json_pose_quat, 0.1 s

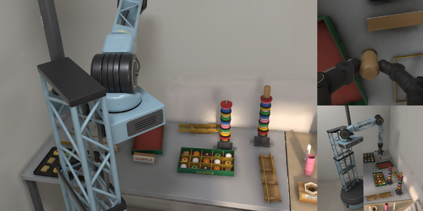R 282 519 858, 0 0 -100, -54 84 0, 25, tips 0 -26 175, 30 97 176, 0 22 177, -30 96 176. Base. Camera -409 -1048 2009, 44 74 -51, 84 -54 -6
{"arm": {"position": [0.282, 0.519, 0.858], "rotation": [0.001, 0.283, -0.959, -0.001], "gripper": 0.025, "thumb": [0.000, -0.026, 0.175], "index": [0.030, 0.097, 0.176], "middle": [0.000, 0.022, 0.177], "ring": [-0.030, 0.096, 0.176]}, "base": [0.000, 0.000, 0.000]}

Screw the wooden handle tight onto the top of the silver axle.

{"arm": {"position": [0.300, 0.505, 0.880], "rotation": [0.001, 0.304, -0.953, -0.001], "gripper": 0.010, "thumb": [0.000, -0.012, 0.170], "index": [0.030, 0.098, 0.176], "middle": [0.000, 0.001, 0.169], "ring": [-0.030, 0.094, 0.176]}}
